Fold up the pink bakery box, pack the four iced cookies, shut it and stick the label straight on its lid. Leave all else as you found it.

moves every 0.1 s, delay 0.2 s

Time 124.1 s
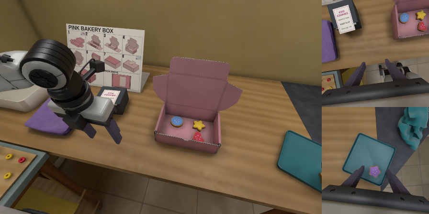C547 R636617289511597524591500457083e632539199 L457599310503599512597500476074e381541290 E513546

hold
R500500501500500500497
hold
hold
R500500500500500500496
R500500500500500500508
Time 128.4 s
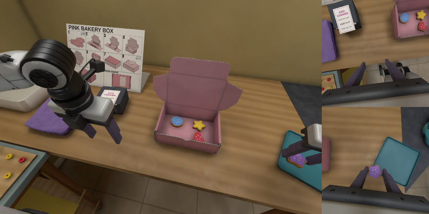C547 R601612301510597524593500463054e632545217 L457599310503599513597500476074e381541290 E513546

R442497521500497501500e479508552
R442497521500497501500
R442497522500497500500
R441498521500497500500
R442497522501497501500
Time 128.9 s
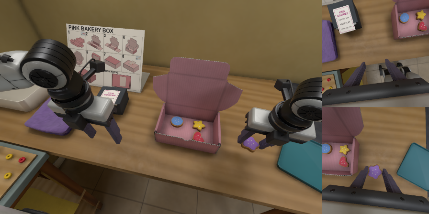C547 R570611313508597524595500468054e622551245 L457599311503599513597500476074e381541290 E513546

R442496521501497501500e459500541
R442497521500497500500
R442497522500497500500
R442497522501497501500
R442496521501497501500
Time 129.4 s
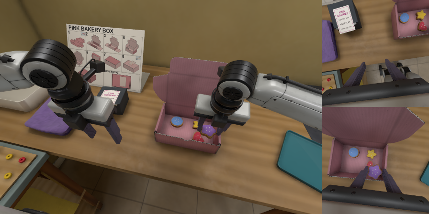C547 R541609324507597524596500472054e600553270 L457599311503599513597500476074e381542290 E513546

R446497520501497501500e450492521
R466498513e470494511
R489499504
hold
hold
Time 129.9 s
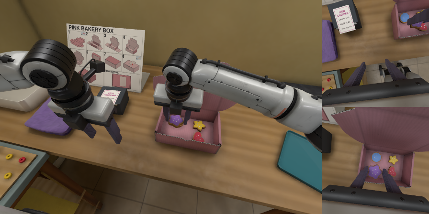C547 R513608334506597525597500476054e575551283 L457599310503599512597500476074e382542290 E514546

hold
hold
R499518501
R499535501
R500541500
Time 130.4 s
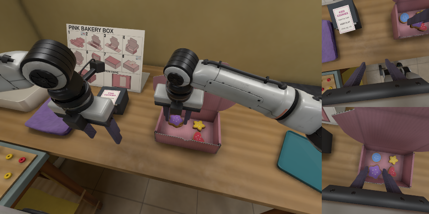C547 R513608335505597526597501476054e576551282 L457599311503599513597500476074e381542290 E513546

R500536501
R500529500
R499521500500500499514
R500511500
hold
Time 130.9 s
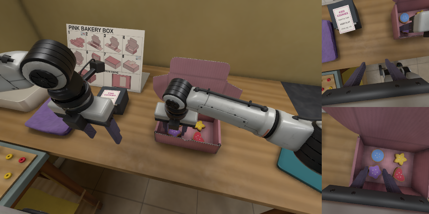C547 R513628335506597525597500476054e574561280 L457599310503599512597500476074e381542290 E513546

hold
hold
hold
R500496500
R500478500e502487504
R501459499e504478506
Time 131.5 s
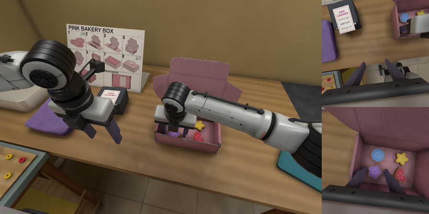C547 R513629335506597525597500476068e573562280 L457599310503599512597500476074e381542290 E513546

R504453496e508478504
R510458491499500500504e514480501
R523471481498500500500
R536484470498500501500
R543491463497500501500
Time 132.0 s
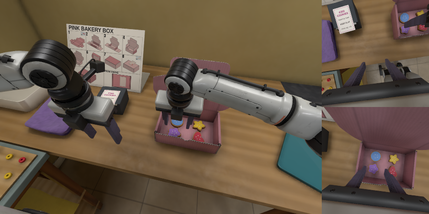C547 R515610333506597525597500477068e577553282 L457599310503599512597500476074e381542290 E513546

R544494461496500500500
R544495461496500500500
R544495460496500500500
R545494460e542494464
R545494460496501500505
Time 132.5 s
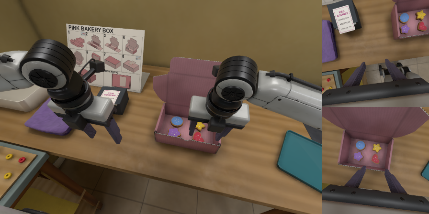C547 R534604316505597522597501477072e601553270 L457599311503599512597500476074e381542290 E513546

R545494461496501500500
R545495460496500500503
R545494460496500500500
R541494463496500500500
R525497477
